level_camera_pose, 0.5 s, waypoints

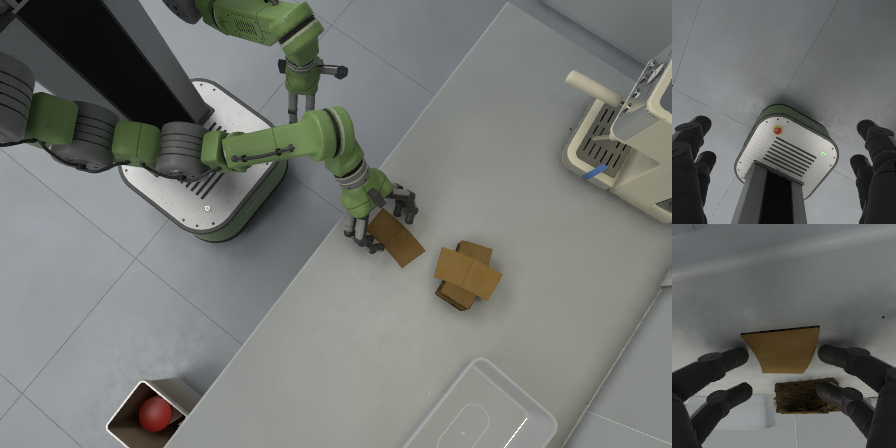R 91 882 159, 46 74 -49, 73 0 68, 58, tips 18 -37 138, 18 37 137, -18 37 138, -18 -37 138. L -80 973 484, 0 100 0, -15 0 -99, 126, tips 18 74 147, 18 -74 147, -18 -74 147, -18 74 147. Camera 1702, -2 98 19, 100 2 0
R523721290546574451573500568058t500500500i500500500m500500500r500500500 L480743371500600500485500401126t500500500i500500500m500500500r500500500

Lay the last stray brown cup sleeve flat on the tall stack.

R523722290545574451573500568048t501505493i500494493m500494493r500506493
